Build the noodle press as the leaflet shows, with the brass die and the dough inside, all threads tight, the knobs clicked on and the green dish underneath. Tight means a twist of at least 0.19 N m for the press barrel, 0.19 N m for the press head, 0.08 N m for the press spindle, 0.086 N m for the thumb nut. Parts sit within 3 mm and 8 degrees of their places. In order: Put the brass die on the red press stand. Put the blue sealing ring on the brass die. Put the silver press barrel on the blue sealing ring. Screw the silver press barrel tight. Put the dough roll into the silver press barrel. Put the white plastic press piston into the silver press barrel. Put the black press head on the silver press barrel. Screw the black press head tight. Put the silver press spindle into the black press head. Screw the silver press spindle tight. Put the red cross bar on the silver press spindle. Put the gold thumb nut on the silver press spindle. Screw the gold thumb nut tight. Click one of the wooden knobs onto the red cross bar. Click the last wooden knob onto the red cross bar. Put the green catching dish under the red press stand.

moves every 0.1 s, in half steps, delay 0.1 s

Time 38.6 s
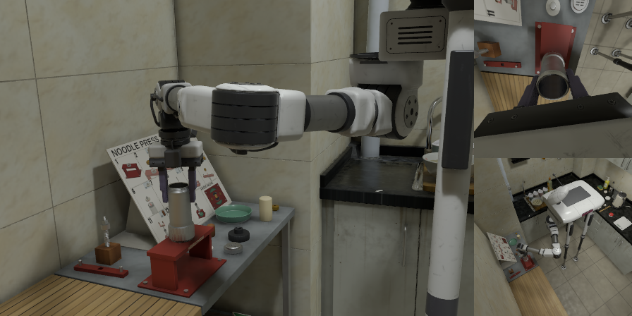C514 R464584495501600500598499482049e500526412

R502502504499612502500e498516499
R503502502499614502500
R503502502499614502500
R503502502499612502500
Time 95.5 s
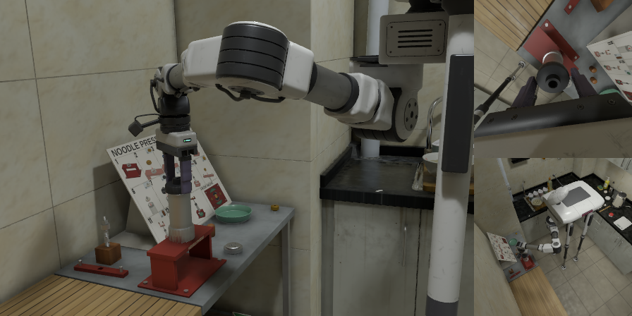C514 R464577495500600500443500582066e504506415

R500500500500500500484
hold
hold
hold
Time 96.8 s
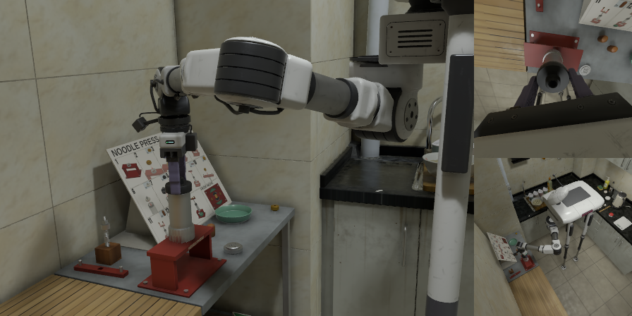C514 R464577495500600500516500599058e503511414

R500500500498610499500
R500500500497610501500
R500500500499610502500
R500500500499610502500
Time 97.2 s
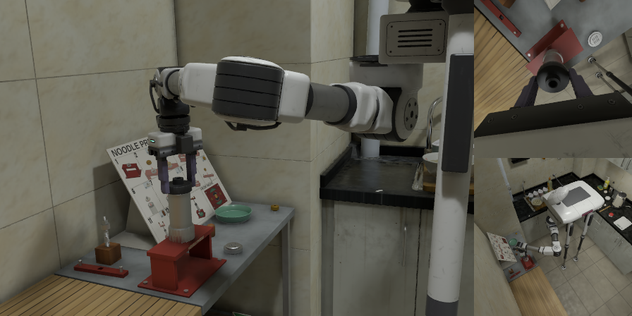C514 R464577495501600500582499558058e502517413

R500500500499610502500
R500500500499610502500
R500500500499610502500
R500500500499610502500
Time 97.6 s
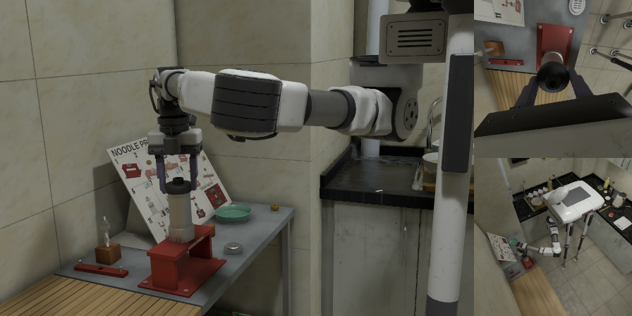C514 R464577495501600500600499493058e501521413

R500500500499610502500
R500500500499610502500
R500500500499610502500
R500500500500610500500
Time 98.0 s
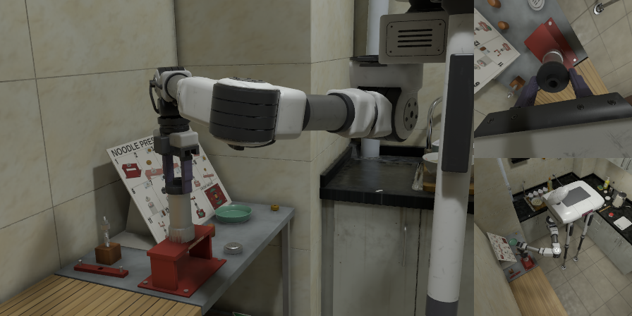C514 R464578495500600500557499418058e500524413

R500500500500610500500
R500500500500610500500
R500500500500610500500e497522501
R500500500500610500500
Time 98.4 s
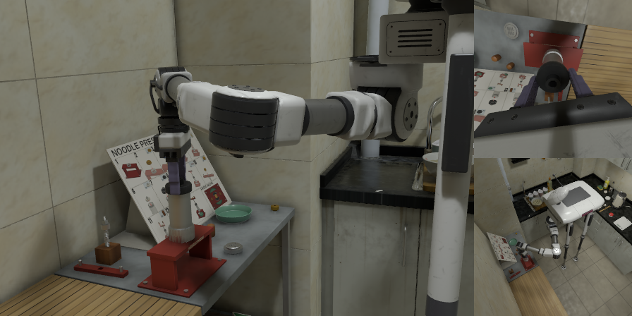C514 R463578495500600500482500402058e500527413

R500500500500610500500
R500500500500602500500
R500500500500566500500
hold
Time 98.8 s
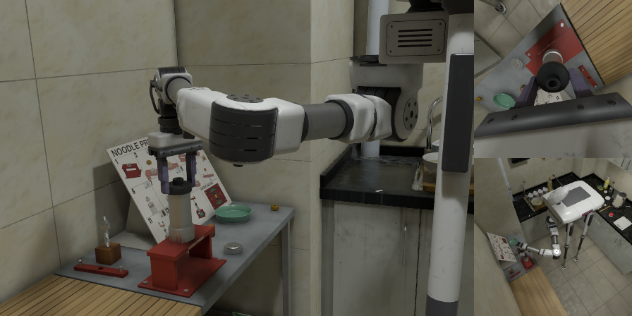C514 R464578495500600500421500439058e499530413

hold
hold
R501500498500500500510
R501500498500500500508
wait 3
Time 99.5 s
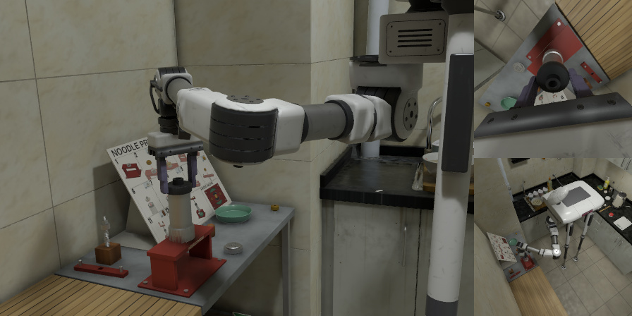C514 R464578495500600500418500443059e499531413

hold
R499500502500476500500
R499500502500436500500
R500500500500404500500
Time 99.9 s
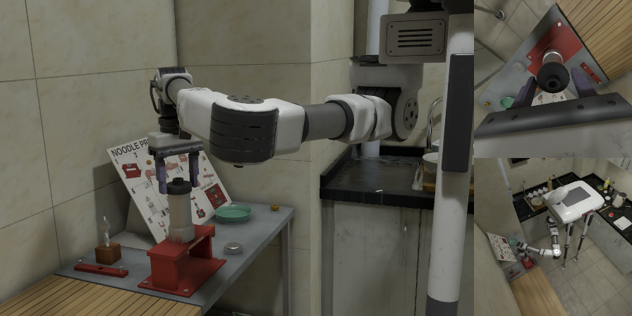C514 R464578495500600500421500438066e499531413

R500500500500392500500
R500500500500390500500
R500500500500390500500
R500500500502390501500
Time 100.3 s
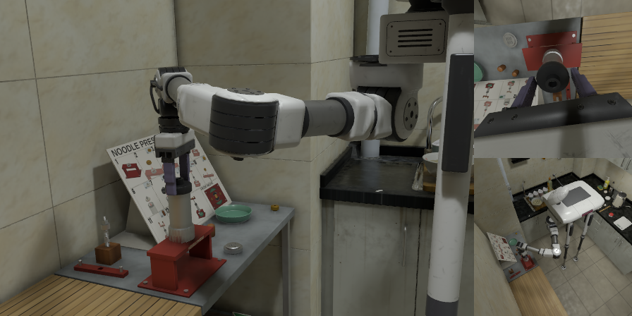C514 R464578495500600500482500402066e500528413

R500500500502390501500e503496495
R500500500502390501500
R500500500501390498500
R500500500501390498500
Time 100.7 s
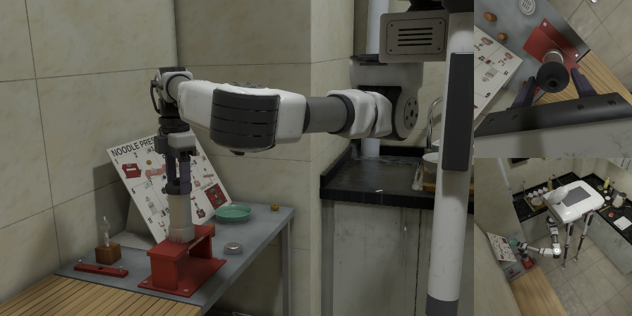C514 R464578495500600500557500418066e500526413

R500500500500390500500
R500500500500390500500
R500498500502390501500
R500500500502390501500
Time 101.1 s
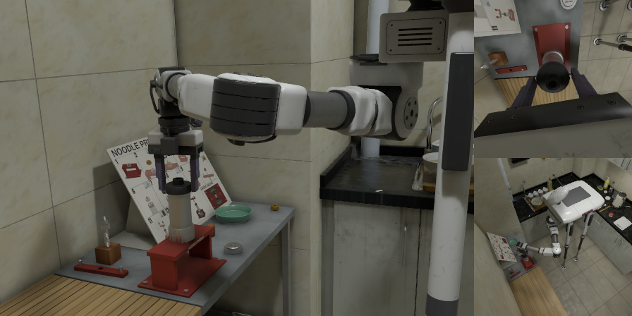C514 R464578495500600500599500483066e500522413

R500500500502392501500
R500500500501392498500
R500500500501390498500
R500500500500390500500
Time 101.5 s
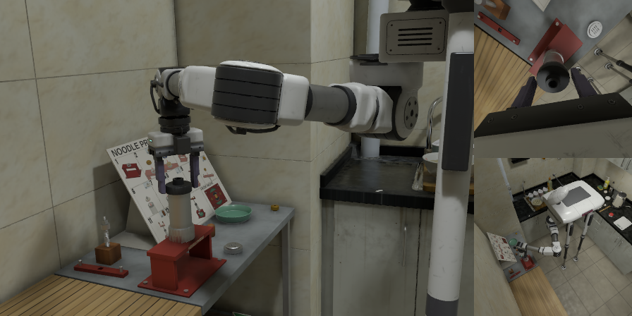C514 R464578495500600500582500558066e501518413

R500500500500390500500
R500500500502390501500
R500500500502390501500
R500500500500390500500
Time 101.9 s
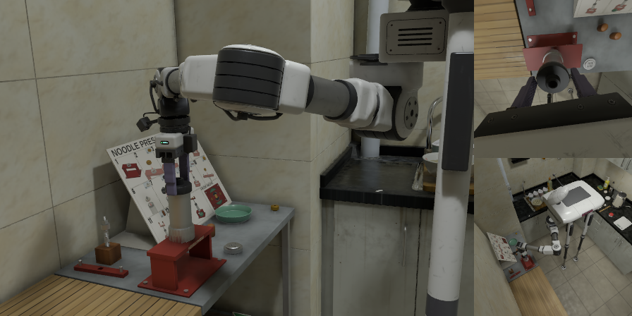C514 R464578495500600500516500599066e502513413

R500500500500390500500
R500498500500414500500
R500500500500456500500
R500500500
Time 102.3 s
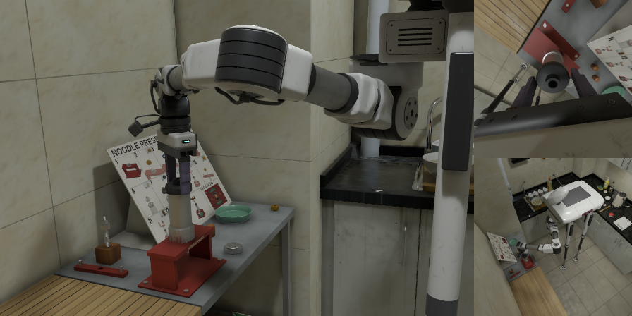C514 R464578495500600500446500584066e503507415

hold
R500500500500500500484
hold
hold
hold
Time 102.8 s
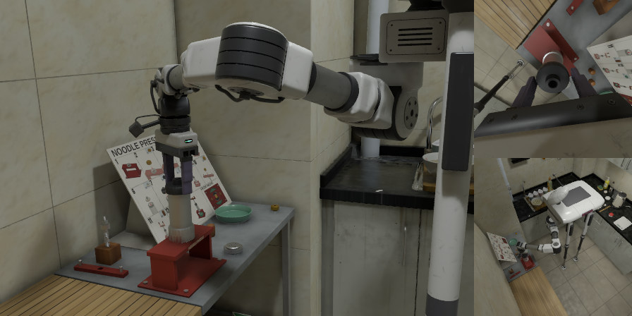C514 R464578495500600500441500581066e503506415

hold
hold
R500500500500524500500
R500500500500568500500e497526493
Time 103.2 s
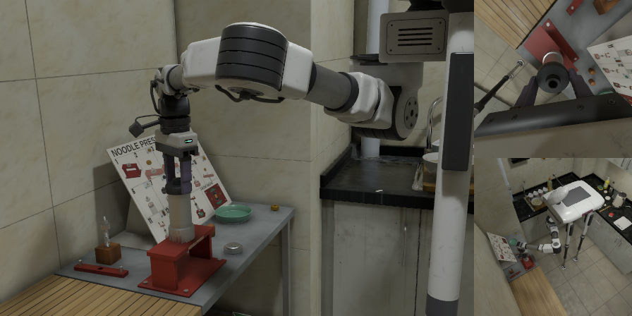C514 R464578495500600500441500581058e503507415

R500500500500600500500
R500500500500610500500
R500500500500610500500
R500500500500610500500
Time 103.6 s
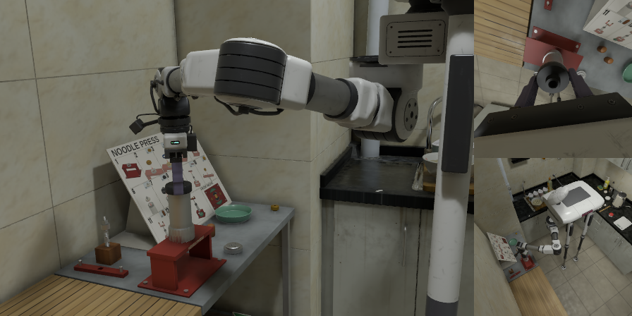C514 R464578495500600500498500600058e503512413

R500500500498610499500
R500500500497610501500
R500500500499612502500
R500500500499612502500
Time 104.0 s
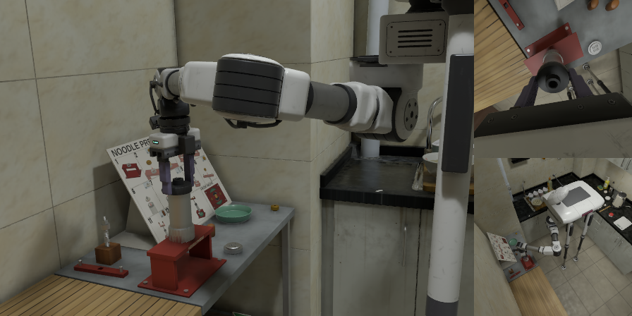C514 R464578495500600500569499572058e502517413

R500500500499612502500
R500500500499610502500
R500500500499610502500
R500500500499612502500e497524498
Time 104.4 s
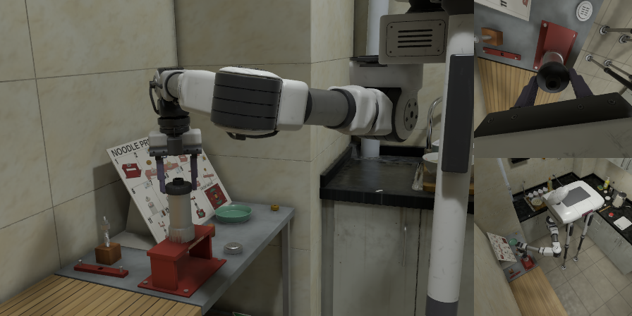C514 R464578495501600500600499501058e501521413

R500500500499612502500
R500500500499610502500
R500500500499610502500
R500500500499612502500
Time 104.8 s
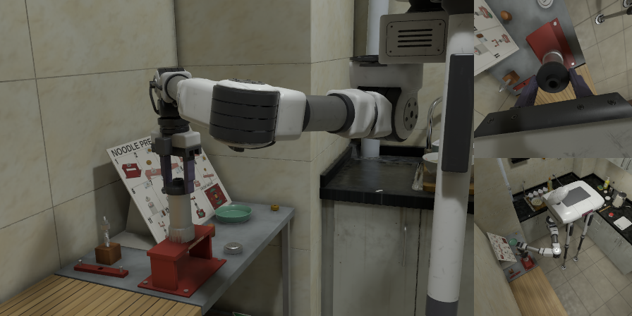C514 R464578495501600500570499429058e500525413

R500500500500612500500
R500500500500612500500
R500500500500596500500
R500500500500566500500
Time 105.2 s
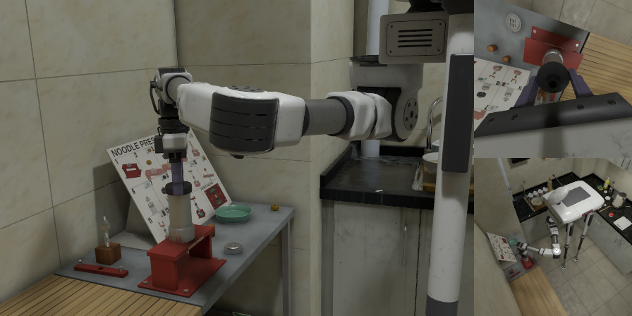C514 R464578495500600500499500400058e500527413

R500500500500540500500
R500500500500524500500
R501500498500516500500
R501500498500514500500
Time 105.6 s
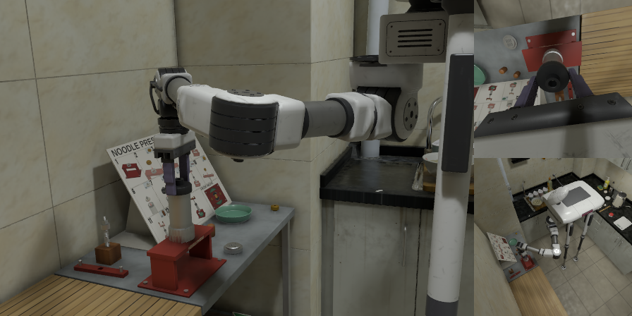C514 R463578495500600500468500405059e500529413

hold
hold
R500500500500504500512
hold
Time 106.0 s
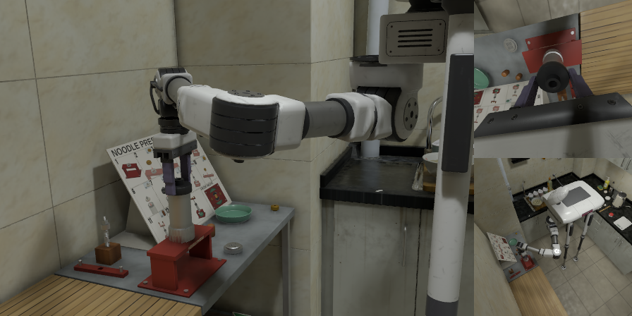C514 R464578495500600500462500408058e500529413

hold
hold
hold
hold
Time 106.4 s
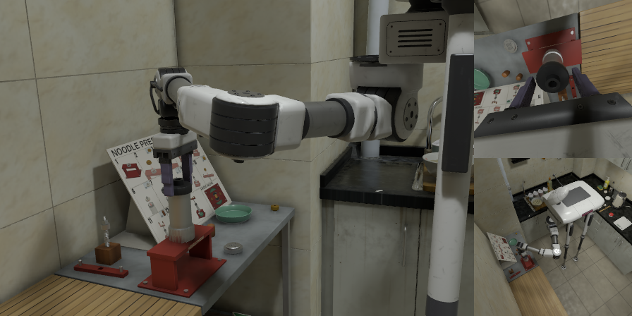C514 R464578495500600500461500408071e500529413

R500482500
R500462500
R493430503500494500500
R483414508500484500467e499428516
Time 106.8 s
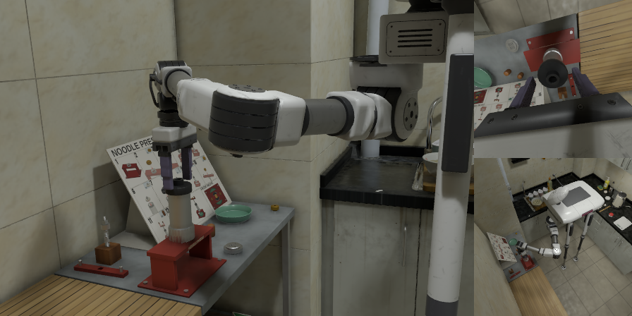C514 R463573495500600500461500408071e500527413

R451442522500458500500e485428536
R419490534500434500500
R401536541500420500500
R397558544500416500500
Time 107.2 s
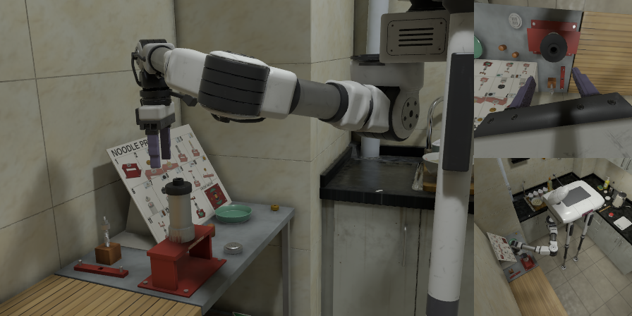C514 R451564500501600500494500400071e496515420

R398566542502416501500
R398568542501416503500
R398570542501418503500
R401570541501420503500
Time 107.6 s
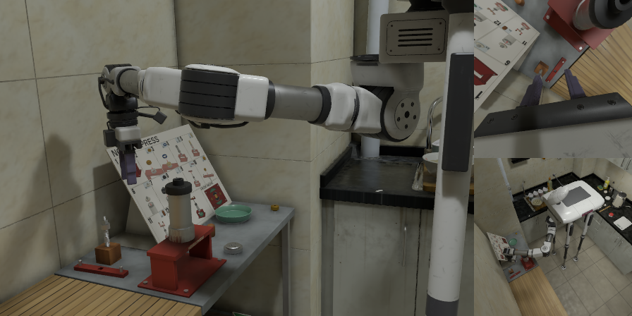C514 R431577509501600500552499414038e487520435

R416574534501430503500
R434576525499446502500
R461566514501468503500
R484548506
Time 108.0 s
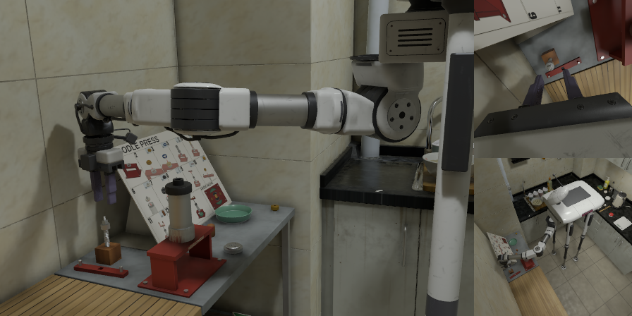C514 R415592515501600499584499445038e480527452

R497526501
R501514498500500500500
hold
hold
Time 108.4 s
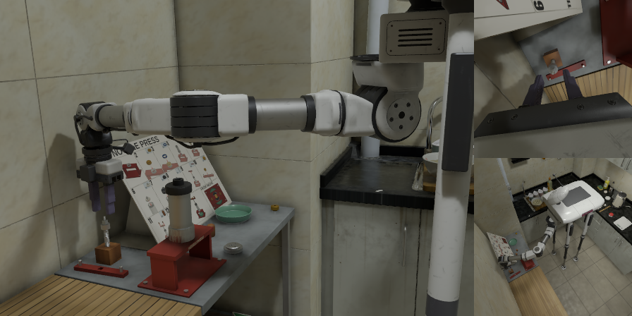C514 R414597515500600500585500448038e479531454

hold
R500512500
R499528502
R499544502
R500550500
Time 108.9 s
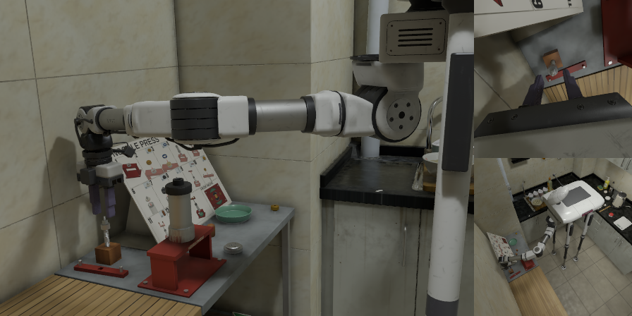C514 R414599515500600500585500448038e479532454

R500546500
R500534500
R502520501
hold
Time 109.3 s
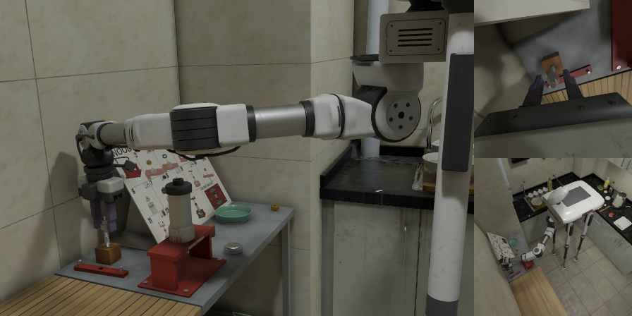C514 R414609515500600500585500448038e479537455

hold
R500498500500500500476
hold
hold
hold
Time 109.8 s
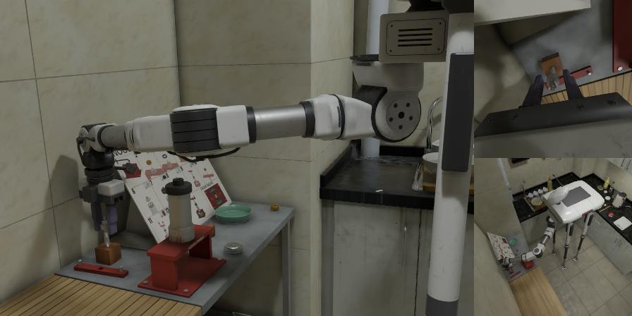C514 R414609516500600500585500448035e479537455

hold
hold
hold
R500500500500500500490
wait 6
R500484500
R500462500
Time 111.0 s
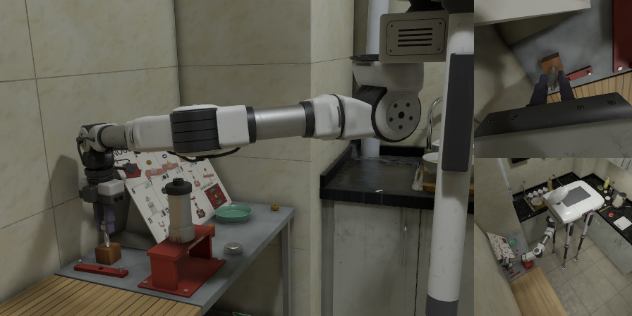C514 R414609516500600500585500448021e479537455

R500426500500498500500
R504400498500494500500
R513384495500476500500
R526384491500454500500
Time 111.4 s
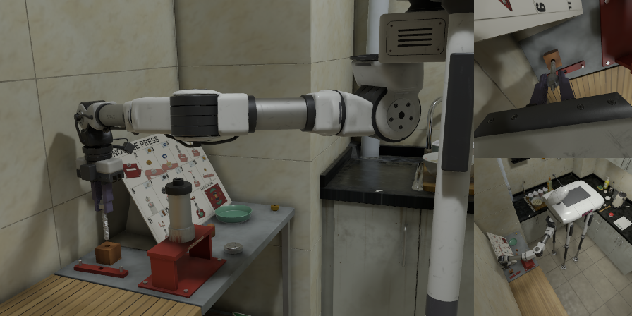C514 R414593515500600500587500451021e479530453

R539404486500426500500
R550430481501408498500
R555446480501398498500
R556450478501396498500
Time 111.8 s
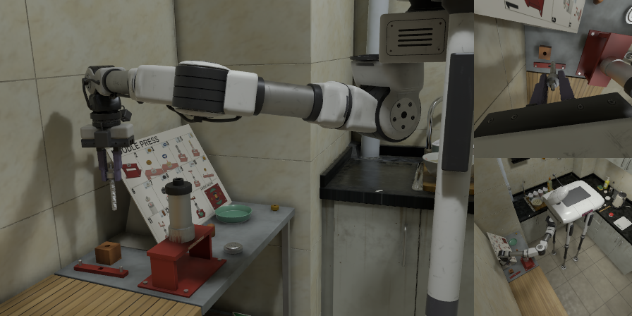C514 R423575512500600500600500503021e483518446

R556452478501396498500
R555452480501398498500
R555450480501396498500
R555450480501396498500e533456467
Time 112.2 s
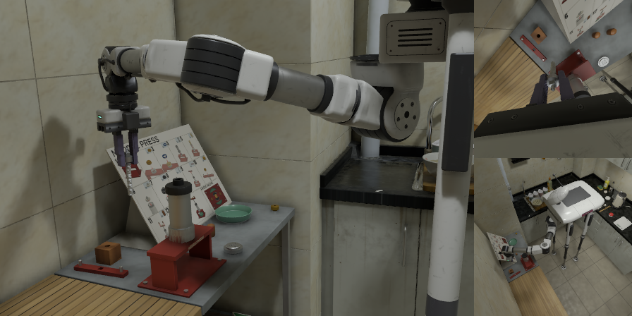C514 R433566508500600500577500563021e488509437

R555452480501396498500e529474464
R557452481501396498500e525490464
R555452480500396500500e525486467
R555452480498398499500e524488468
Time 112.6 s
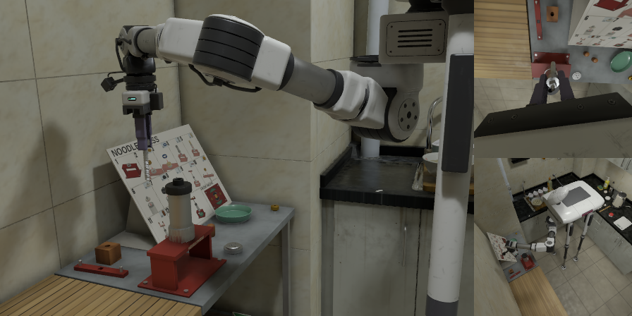C514 R446554504500600501504499600021e495503429

R555450480501398498500e528484470
R555452480501398498500e528486470
R551464479501402498500e526488472
R544478482501414498500e527482478
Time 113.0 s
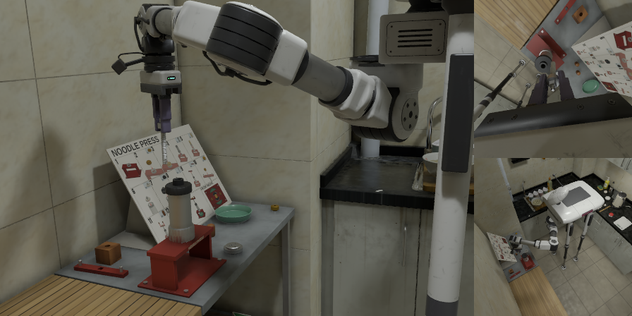C514 R458544499499600500437500577021e501499422

R528504490501446498500
R511520498500476500500
R503522499
R500512500
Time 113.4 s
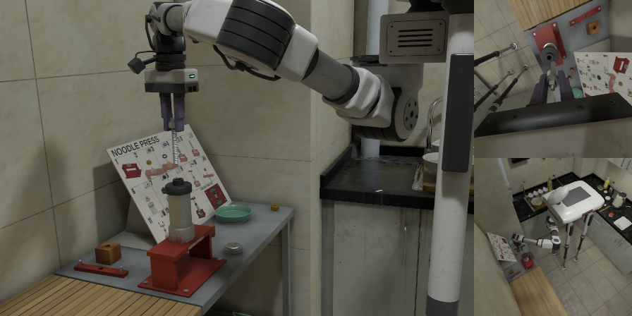C514 R463546498500600500415500552021e505497418

hold
hold
hold
R503510492500498500500
R506520485
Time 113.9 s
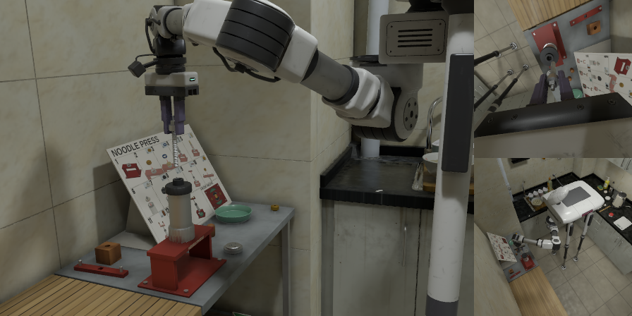C514 R463547498500600500415500552021e505498418

R506526485500496500500
R502524489
R502520494
R501518498
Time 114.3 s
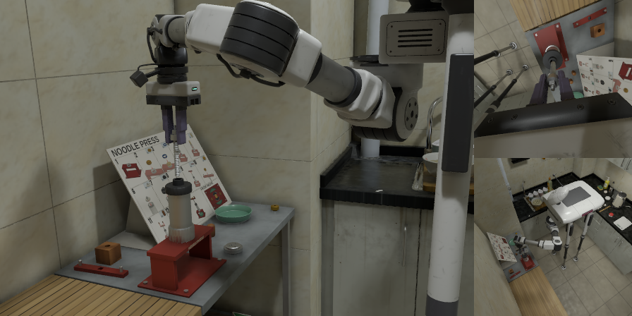C514 R464551495500600500414500550021e506500415

R500516500
R500514500
hold
hold
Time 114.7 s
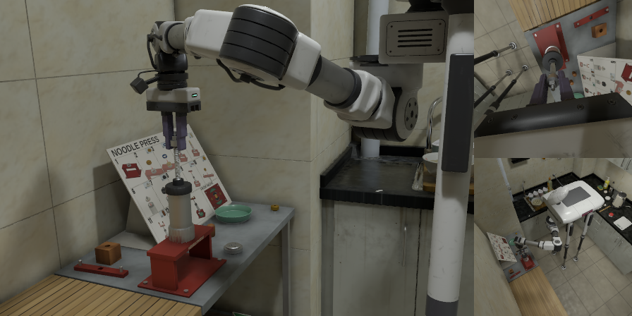C514 R464555495500600500414500550021e506501415

R501504498498544499500
R501504498498586499500
R501504498498608499500
R501504498500610500500e483546496
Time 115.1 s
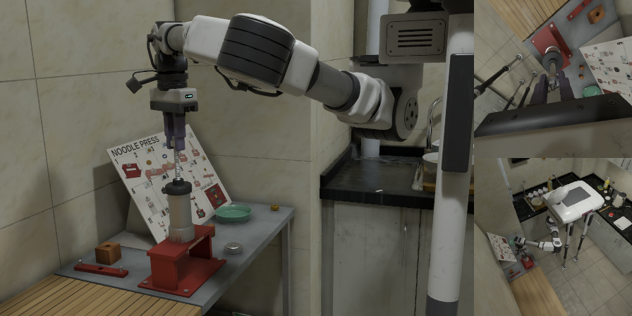C514 R463555495500600500439500579021e505504415

R501504498500610500500
R501504498498610499500
R501504498498610499500e497510501
R501504498498610499500e500502500
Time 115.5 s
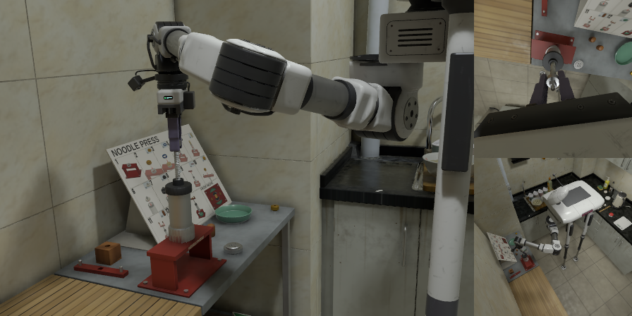C514 R463555495500600500512500599021e502512414

R501504498498610499500e498506499
R501504498498610499500e501498498
R501504498498610499500
R501504498497610501500e501500498
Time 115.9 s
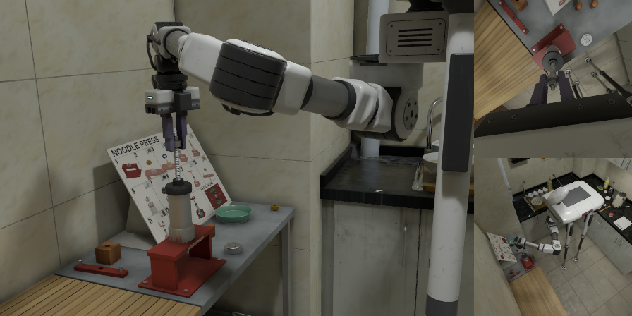C514 R464555495500600501578500562021e502512414

R501502498497610501500e502494501
R501502498500610500500
R501502498498610499500e499500502
R503502499497610501500e502492501
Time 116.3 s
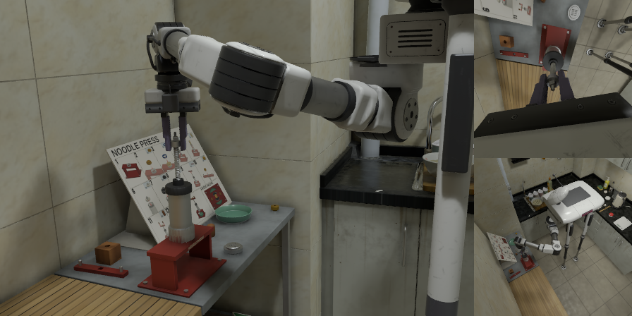C514 R464555495500600500600500499021e501513414

R503502499499610502500
R501502498500610500500e502500497
R503502499498610499500e501498498
R503502499498608499500e499500502
